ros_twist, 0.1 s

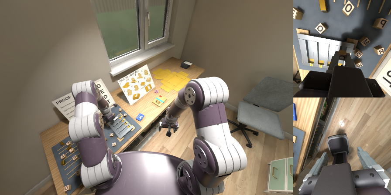R 329 -117 179, 0 0 -100, 0 -100 0, 94. L 414 344 83, -1 0 -100, 64 77 -1, 24. Base. Camera 21 7 858, 67 5 -74, 8 -100 0

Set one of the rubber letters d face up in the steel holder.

right_twist: {linear: {x: 0.000, y: 0.000, z: 0.000}, angular: {x: 0.00, y: 0.00, z: 0.00}}
right_gripper: {position: 0.094}
left_twist: {linear: {x: -0.001, y: 0.007, z: -0.016}, angular: {x: 0.00, y: 0.00, z: 0.00}}
left_gripper: {position: 0.012}
cmd_vel: {linear: {x: 0.000, y: 0.000}, angular: {z: 0.00}}
